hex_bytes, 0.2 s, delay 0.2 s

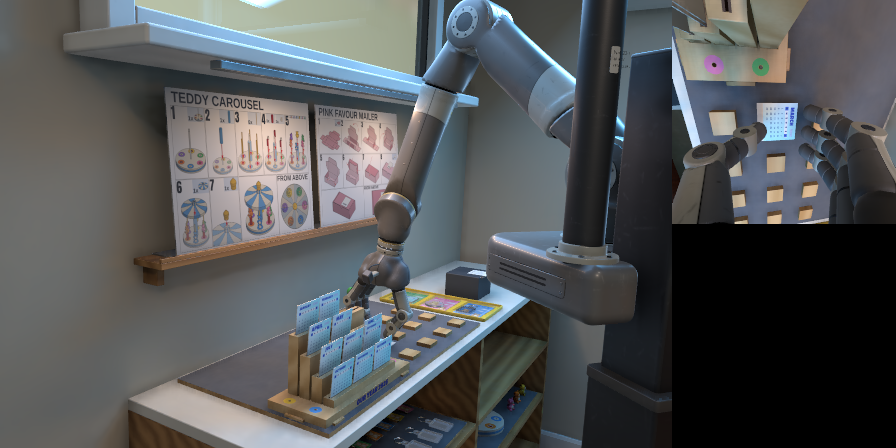R 102 414 1250, -13 99 9, -82 -16 55, 46, tips 0 -36 176, 30 34 178, 0 34 178, -30 33 178. Base. Camera 478, 0 14 99, 100 -3 0

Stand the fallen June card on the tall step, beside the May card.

8617746F97E8807802E308008478008007B58018007B58018007B5801800800800
